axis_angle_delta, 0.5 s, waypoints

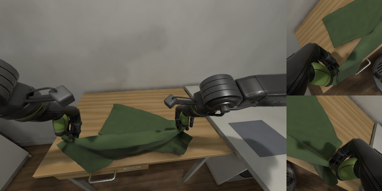R 317 -181 981, -25 1 -97, 97 -3 -25, 0, tips 16 48 121, 19 58 126, 4 53 124, -13 51 122, -28 52 109. L 286 188 1041, -29 5 -95, -95 13 30, 0, tips 16 -45 121, 20 -59 125, 4 -54 124, -13 -52 122, -27 -53 110. Base. Head -6 38. Camera 102 -9 1326, 79 -9 -61, -11 -99 0

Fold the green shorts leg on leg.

right position: 0.5 0.0 -0.2; rotation: -0.01 1.00 -0.09 0.4; thumb: 0.3 2.1 -1.1; index: 0.0 -1.9 -0.8; middle: 0.1 -0.5 -0.2; ring: 0.0 0.0 0.0
left position: 0.5 -0.1 -0.1; rotation: 0.06 1.00 -0.03 0.4; thumb: 0.3 -2.1 -1.1; index: 0.0 1.7 -0.7; middle: 0.1 0.6 -0.2; ring: 0.0 0.0 0.0; little: 0.0 0.0 0.0
base: 0.1 0.0 0.0
